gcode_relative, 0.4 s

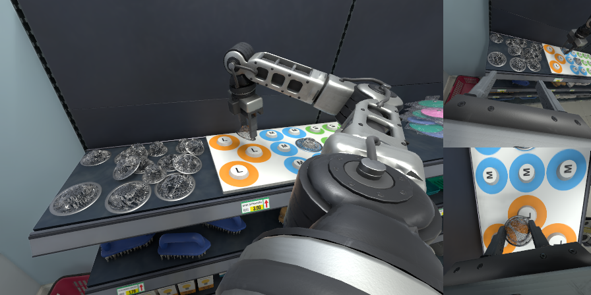R 288 -553 1109, -9 -23 -97, -83 56 -5, 47. L 374 -5 1247, 38 -73 -57, -84 -53 12, 83. Base. Head -58 33. Camera 87 -76 1373, 45 -71 -54, -85 -53 0

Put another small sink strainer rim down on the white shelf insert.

T1 G91 G1 X-61.7 Y-91.4 Z-2.3 A-5.6 B3.7 C2.7 S40.5
